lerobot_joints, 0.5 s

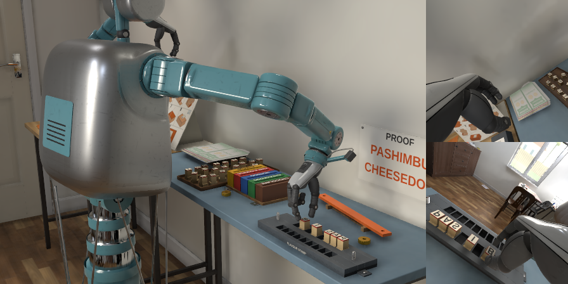R joints 86 77 -106 91 95 -99 -153, 293 -520 58, -7 -16 -98, -98 18 4, 15, tips 16 26 124, 15 68 126, 7 44 70. L joints 108 58 -49 127 87 -112 63, 412 250 429, 0 0 -100, -100 0 0, 39, tips 15 -19 124, 24 -74 125, 6 -74 125. Torso joints 256. Base. Camera -729 -1403 589, 61 75 -24, 77 -64 -3
{"right_j1.pos": 85.8, "right_j2.pos": 76.9, "right_j3.pos": -106.1, "right_j4.pos": 90.5, "right_j5.pos": 94.8, "right_j6.pos": -99.5, "right_j7.pos": -152.9, "right_grip.pos": 15, "right_thumb_x.pos": 15.6, "right_thumb_y.pos": 26.2, "right_thumb_z.pos": 124.1, "right_index_x.pos": 15.5, "right_index_y.pos": 67.9, "right_index_z.pos": 125.7, "right_middle_x.pos": 6.6, "right_middle_y.pos": 43.9, "right_middle_z.pos": 70.1, "left_j1.pos": 107.9, "left_j2.pos": 57.8, "left_j3.pos": -48.9, "left_j4.pos": 127.2, "left_j5.pos": 87.4, "left_j6.pos": -111.6, "left_j7.pos": 63.4, "left_grip.pos": 41, "left_thumb_x.pos": 15.1, "left_thumb_y.pos": -19.5, "left_thumb_z.pos": 124.1, "left_index_x.pos": 23.7, "left_index_y.pos": -73.9, "left_index_z.pos": 125.5, "left_middle_x.pos": 5.9, "left_middle_y.pos": -73.9, "left_middle_z.pos": 125.3, "t1.pos": 256.0, "forward.pos": 0.0, "left.pos": 0.0, "turn_left.pos": 0.0}

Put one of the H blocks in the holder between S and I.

{"right_j1.pos": 89.7, "right_j2.pos": 70.9, "right_j3.pos": -103.8, "right_j4.pos": 99.5, "right_j5.pos": 102.3, "right_j6.pos": -102.9, "right_j7.pos": -132.6, "right_grip.pos": 16, "right_thumb_x.pos": 15.8, "right_thumb_y.pos": 26.0, "right_thumb_z.pos": 124.1, "right_index_x.pos": 15.4, "right_index_y.pos": 67.7, "right_index_z.pos": 125.6, "right_middle_x.pos": 6.6, "right_middle_y.pos": 43.8, "right_middle_z.pos": 73.8, "left_j1.pos": 108.0, "left_j2.pos": 57.8, "left_j3.pos": -48.9, "left_j4.pos": 127.2, "left_j5.pos": 87.5, "left_j6.pos": -111.7, "left_j7.pos": 63.4, "left_grip.pos": 41, "left_thumb_x.pos": 15.2, "left_thumb_y.pos": -19.2, "left_thumb_z.pos": 124.2, "left_index_x.pos": 23.8, "left_index_y.pos": -73.2, "left_index_z.pos": 125.6, "left_middle_x.pos": 5.9, "left_middle_y.pos": -74.1, "left_middle_z.pos": 125.3, "t1.pos": 255.6, "forward.pos": -0.1, "left.pos": 0.0, "turn_left.pos": 0.0}
